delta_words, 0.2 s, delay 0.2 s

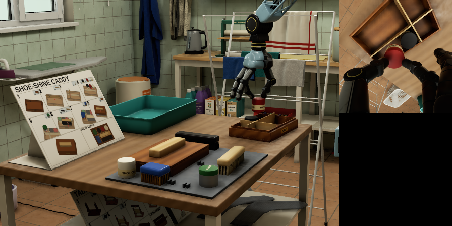R 347 401 2108, -1 100 -1, -97 -1 -25, 28, tips 0 -27 176, 30 94 176, 0 24 178, -30 95 177. Base. Camera 1408, 0 22 98, 100 2 0

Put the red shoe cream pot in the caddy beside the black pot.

R left 1 down 11 near 1 tipaway 1 close 15t500512496i500500500m500480493r500500500 B500500500
